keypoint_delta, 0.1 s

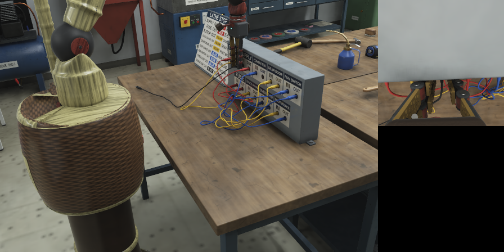R 172 528 1512, 0 100 1, 36 1 -93, 21. Base. Camera 716, -3 47 88, 100 7 0

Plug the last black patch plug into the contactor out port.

R500500500498500504502500496 B500500500
